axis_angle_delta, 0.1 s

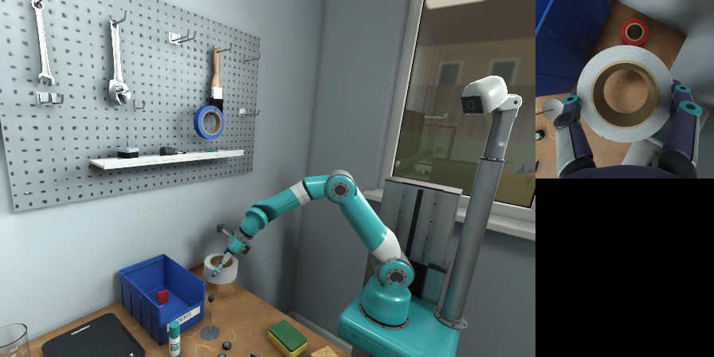R 322 -471 110, 26 -46 -85, -87 -49 0, 106, tips 0 -62 122, 10 61 123, -10 61 123. Camera 896 167 623, -76 -61 -23, -64 77 7

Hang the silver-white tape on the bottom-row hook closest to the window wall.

position: -1.5 0.1 5.2; rotation: -0.88 -0.45 -0.16 6.6; gripper: 9.3; thumb: 0.0 2.9 0.5; index: 0.0 -2.4 0.5; middle: 0.0 -2.3 0.5
